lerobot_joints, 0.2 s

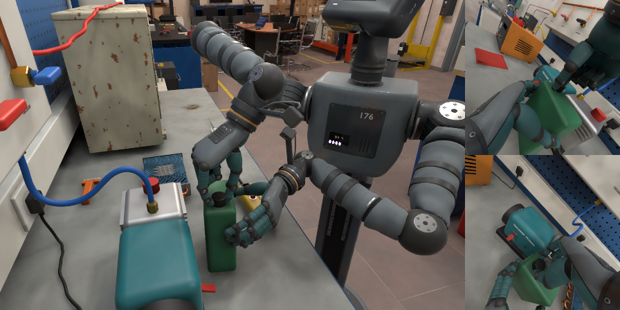R joints 141 38 -123 113 89 -82 98, 449 -172 175, -1 0 -100, 85 -53 0, 10, tips 19 30 124, 19 65 125, 7 45 63, -10 42 56, -22 42 51. L joints 63 1 -92 115 -13 -97 161, 416 -173 112, 54 -79 -30, -83 -56 -1, 96, tips 17 13 122, 23 -113 120, 6 -109 125, -11 -108 121, -28 -103 103. Torso joints 684. Camera 818 71 506, -76 -44 -48, -49 87 -1
{"right_j1.pos": 140.6, "right_j2.pos": 38.1, "right_j3.pos": -123.1, "right_j4.pos": 113.4, "right_j5.pos": 88.8, "right_j6.pos": -82.5, "right_j7.pos": 98.1, "right_grip.pos": 11, "right_thumb_x.pos": 18.9, "right_thumb_y.pos": 30.1, "right_thumb_z.pos": 124.1, "right_index_x.pos": 19.3, "right_index_y.pos": 65.3, "right_index_z.pos": 125.5, "right_middle_x.pos": 6.7, "right_middle_y.pos": 45.2, "right_middle_z.pos": 62.5, "right_ring_x.pos": -10.1, "right_ring_y.pos": 42.2, "right_ring_z.pos": 55.9, "right_little_x.pos": -21.9, "right_little_y.pos": 41.7, "right_little_z.pos": 50.7, "left_j1.pos": 63.3, "left_j2.pos": 0.5, "left_j3.pos": -91.5, "left_j4.pos": 114.9, "left_j5.pos": -12.8, "left_j6.pos": -97.1, "left_j7.pos": 160.9, "left_grip.pos": 100, "left_thumb_x.pos": 17.1, "left_thumb_y.pos": 12.8, "left_thumb_z.pos": 122.3, "left_index_x.pos": 22.8, "left_index_y.pos": -113.1, "left_index_z.pos": 119.9, "left_middle_x.pos": 5.7, "left_middle_y.pos": -108.8, "left_middle_z.pos": 125.3, "left_ring_x.pos": -10.8, "left_ring_y.pos": -108.5, "left_ring_z.pos": 121.4, "left_little_x.pos": -27.8, "left_little_y.pos": -103.0, "left_little_z.pos": 103.0, "t1.pos": 683.8}

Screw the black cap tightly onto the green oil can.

{"right_j1.pos": 140.5, "right_j2.pos": 38.0, "right_j3.pos": -122.9, "right_j4.pos": 113.4, "right_j5.pos": 88.7, "right_j6.pos": -82.2, "right_j7.pos": 98.5, "right_grip.pos": 11, "right_thumb_x.pos": 18.9, "right_thumb_y.pos": 29.7, "right_thumb_z.pos": 123.9, "right_index_x.pos": 23.3, "right_index_y.pos": 66.3, "right_index_z.pos": 125.5, "right_middle_x.pos": 6.7, "right_middle_y.pos": 44.2, "right_middle_z.pos": 62.7, "right_ring_x.pos": -9.3, "right_ring_y.pos": 41.2, "right_ring_z.pos": 56.9, "right_little_x.pos": -21.8, "right_little_y.pos": 40.7, "right_little_z.pos": 50.8, "left_j1.pos": 63.0, "left_j2.pos": 0.8, "left_j3.pos": -91.7, "left_j4.pos": 114.7, "left_j5.pos": -12.4, "left_j6.pos": -96.5, "left_j7.pos": 161.1, "left_grip.pos": 97, "left_thumb_x.pos": 10.8, "left_thumb_y.pos": -3.2, "left_thumb_z.pos": 124.3, "left_index_x.pos": 21.8, "left_index_y.pos": -99.0, "left_index_z.pos": 124.8, "left_middle_x.pos": 5.6, "left_middle_y.pos": -93.8, "left_middle_z.pos": 127.1, "left_ring_x.pos": -11.0, "left_ring_y.pos": -97.0, "left_ring_z.pos": 124.0, "left_little_x.pos": -27.7, "left_little_y.pos": -103.1, "left_little_z.pos": 103.0, "t1.pos": 683.4}
